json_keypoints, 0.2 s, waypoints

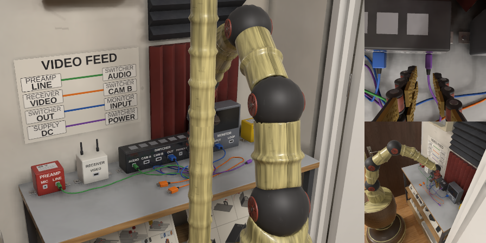R 691 36 847, 22 8 -97, 40 -92 2, 24. Camera -718 362 1498, 92 -18 -36, -19 -98 0
{"arm": {"points": [664.3, 26.8, 963.7, 682.4, 56.4, 846.7, 700.0, 15.6, 847.5]}}

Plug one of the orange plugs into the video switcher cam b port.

{"arm": {"points": [622.1, 45.3, 976.5, 642.4, 77.8, 859.3, 674.8, 32.1, 865.8]}}
